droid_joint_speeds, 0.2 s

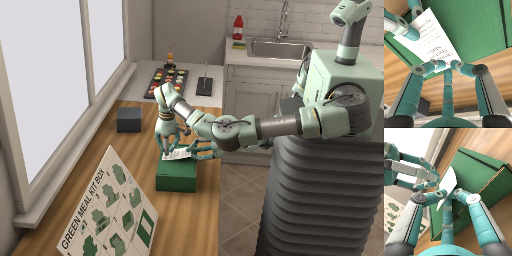R joints 16 9 -55 114 -16 -85 -100, 523 -11 970, 96 4 -29, -29 -2 -96, 0, tips 0 -10 146, 6 2 146, -5 2 147. L joints 71 2 -61 55 102 -120 -2, 609 8 983, -1 -9 -100, -4 100 -9, 11, tips 0 14 146, 12 -7 147, -12 -7 147. Torso joints 467. Base. Camera 456 1244 1765, 4 -88 -48, -100 -8 5

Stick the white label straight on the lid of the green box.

[-0.01, 0.00, -0.01, 0.00, -0.01, 0.00, 0.00, 1.00, 0.000, 0.000, 0.000, 0.000, 0.000, 0.000, 0.000, 0.000, 0.000, -0.10, -0.06, -0.01, -0.11, -0.19, 0.18, -0.15, 0.92, 0.000, 0.000, 0.000, 0.000, 0.000, 0.000, 0.000, 0.000, 0.000, 0.000, 0.000, 0.000, 0.00]
